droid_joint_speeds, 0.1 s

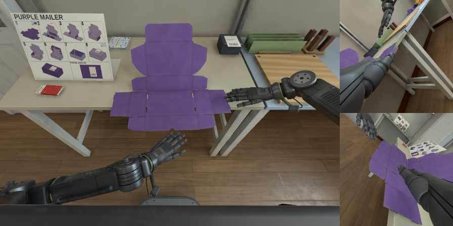R joints 50 65 -62 80 125 -64 -82, 494 -310 873, 5 20 -98, 21 96 21, 24, tips 47 87 62, 22 120 81, 4 129 85, -15 122 82, -34 105 70. L joints 15 42 -72 134 -9 -52 45, 307 -1 812, 23 -22 -95, -67 66 -32, 25, tips 46 -87 63, 23 -121 81, 4 -128 85, -15 -122 82, -34 -105 69. Torso joints 715. Base. Head 0 56. Camera 116 1 1374, 57 0 -82, 0 -100 0

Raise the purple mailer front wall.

[-0.02, 0.06, 0.01, 0.10, 0.00, 0.04, 0.03, 0.70, 0.000, 0.000, 0.000, 0.000, 0.000, 0.000, 0.000, 0.000, 0.000, 0.000, 0.000, 0.000, 0.000, 0.000, 0.000, -0.04, 0.02, 0.00, 0.04, -0.05, -0.01, 0.01, 0.70, 0.000, 0.000, 0.000, 0.000, 0.000, 0.000, 0.000, 0.000, 0.000, 0.000, 0.000, 0.000, 0.000, 0.000, 0.000, 0.000, 0.007, -0.002, 0.00, 0.00, 0.00]
